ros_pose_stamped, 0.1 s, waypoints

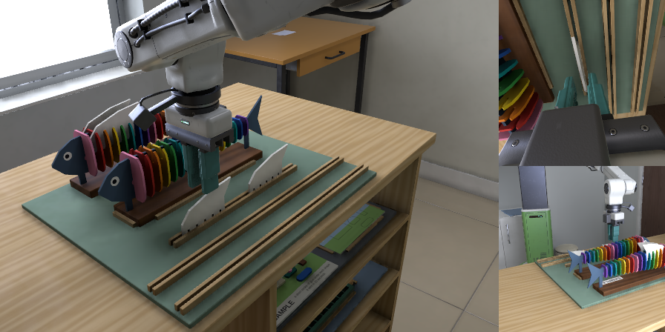R 621 380 893, 0 0 -100, -93 -37 0, 20. Camera 25 604 1259, 78 -40 -48, -47 -88 -2
pose: {position: {x: 0.6205, y: 0.3803, z: 0.8935}, orientation: {x: 0.828, y: -0.561, z: 0.001, w: 0.000}}
gripper: {position: 0.0198}

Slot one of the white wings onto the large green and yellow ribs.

pose: {position: {x: 0.6203, y: 0.3799, z: 0.8744}, orientation: {x: 0.830, y: -0.557, z: 0.000, w: 0.001}}
